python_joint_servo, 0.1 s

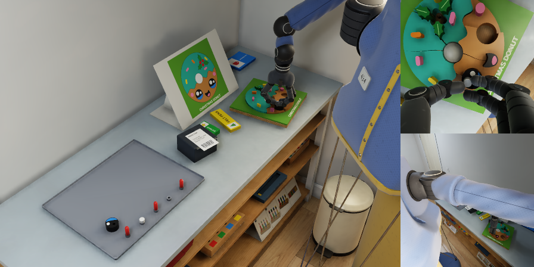R joints 89 126 -126 129 -60 -24 -70, 129 -660 56, -1 -3 -100, -92 39 -1, 3, tips 0 -16 160, 15 16 161, -15 3 157. Torso joints 855. Camera 851 949 1276, -18 -76 -63, -98 22 1
arm.servo_j([1.546, 2.201, -2.194, 2.256, -1.041, -0.412, -1.221])
arm.gripper.move(0.003)
arm.move_thumb(0.000, -0.016, 0.160)
arm.move_index(0.015, 0.016, 0.161)
arm.move_middle(-0.015, 0.003, 0.157)
torso.move(0.855)

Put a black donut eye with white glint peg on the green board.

arm.servo_j([1.548, 2.200, -2.201, 2.253, -1.035, -0.414, -1.225])
arm.gripper.move(0.000)
arm.move_thumb(0.000, -0.009, 0.155)
arm.move_index(0.015, 0.005, 0.155)
arm.move_middle(-0.015, 0.004, 0.157)
